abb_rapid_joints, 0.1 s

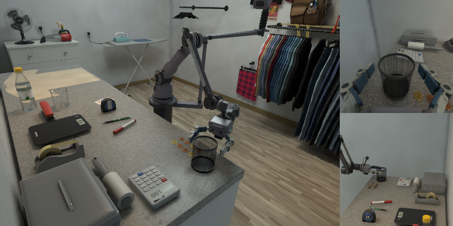R joints -44 45 145 -79 73 -93, 554 219 81, 85 -49 -19, -50 -87 -1, 106. Camera 1133 159 488, -89 -9 -45, -11 99 2
MoveAbsJ [-43.5,44.8,145.1,-78.8,73.4,-92.8], vmax, fine, tool0;
g_MoveTo 105.7;

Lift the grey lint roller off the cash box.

MoveAbsJ [-45.2,38.5,140.8,-78.7,75.3,-92.0], vmax, fine, tool0;
